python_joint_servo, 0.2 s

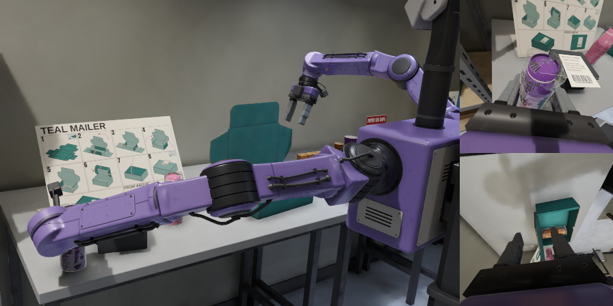R joints 133 15 23 53 26 -98 -55, 630 -195 1051, 0 37 -93, -100 -1 0, 56. L joints 124 83 23 49 165 76 -123, 506 669 883, 78 -44 -44, -49 -87 1, 57. Torso joints 665. Base. Camera -429 1008 1347, 73 -63 -26, -64 -77 5
right.servo_j([2.315, 0.256, 0.393, 0.931, 0.447, -1.713, -0.959])
right.gripper.move(0.056)
left.servo_j([2.170, 1.453, 0.407, 0.858, 2.874, 1.321, -2.149])
left.gripper.move(0.057)
torso.move(0.665)
base.move(0.000, 0.000, 0.000)

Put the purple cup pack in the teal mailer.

right.servo_j([2.320, 0.259, 0.392, 0.940, 0.444, -1.706, -0.962])
left.servo_j([2.405, 1.536, 0.426, 0.909, 2.573, 1.330, -1.984])
left.gripper.move(0.056)
